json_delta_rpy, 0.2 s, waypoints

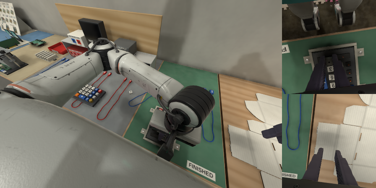R 399 -335 127, 0 0 -100, 2 -100 0, 30. L 261 -13 46, 0 0 -100, -1 100 0, 17. Base. Head 25 52. Camera 138 32 458, 56 26 -79, 42 -91 0

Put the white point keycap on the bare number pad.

{"right": {"position": {"x": 0.0, "y": 0.0, "z": 0.1}}, "left": {"position": {"x": -0.4, "y": 0.9, "z": -6.0}, "grip": 0.00}}
